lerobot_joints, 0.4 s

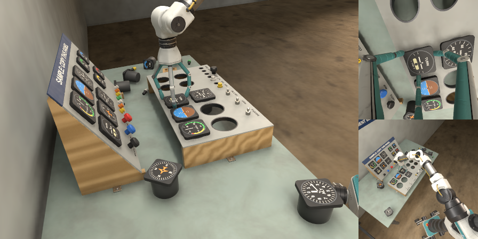R joints 44 93 -91 59 122 -52 -125, 172 -855 896, 1 2 -100, 17 98 2, 89, tips 0 -50 198, 43 28 199, -44 27 199. Torso joints 511. Base. Camera 1049 -498 1392, -79 -31 -53, -32 94 -8
{"j1.pos": 44.4, "j2.pos": 93.3, "j3.pos": -91.4, "j4.pos": 59.5, "j5.pos": 122.2, "j6.pos": -52.5, "j7.pos": -125.5, "grip.pos": 51, "thumb_x.pos": 0.0, "thumb_y.pos": -49.6, "thumb_z.pos": 197.9, "index_x.pos": 42.9, "index_y.pos": 27.5, "index_z.pos": 198.6, "middle_x.pos": -44.1, "middle_y.pos": 26.8, "middle_z.pos": 199.2, "t1.pos": 510.7, "forward.pos": 0.0, "left.pos": 0.0, "turn_left.pos": 0.0}

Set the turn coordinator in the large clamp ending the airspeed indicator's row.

{"j1.pos": 44.4, "j2.pos": 95.8, "j3.pos": -90.2, "j4.pos": 63.5, "j5.pos": 120.3, "j6.pos": -52.4, "j7.pos": -123.2, "grip.pos": 42, "thumb_x.pos": 0.0, "thumb_y.pos": -5.2, "thumb_z.pos": 188.1, "index_x.pos": -11.4, "index_y.pos": -6.6, "index_z.pos": 180.9, "middle_x.pos": 12.1, "middle_y.pos": -7.0, "middle_z.pos": 180.1, "t1.pos": 510.6, "forward.pos": -0.1, "left.pos": -0.6, "turn_left.pos": 0.0}
